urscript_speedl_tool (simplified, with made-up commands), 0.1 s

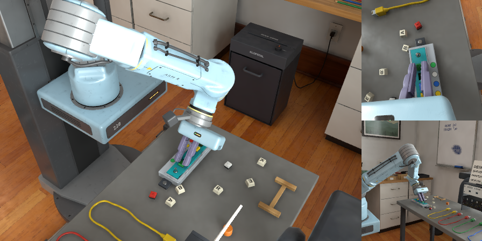R 0 670 575, -38 75 -54, -81 0 58, 11. Camera 1529, 0 69 72, 100 0 0

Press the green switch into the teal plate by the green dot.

speedl(in_tool([-0.013, -0.003, 0.014, 0.00, 0.00, 0.00]), a=5)
rq_move(233)
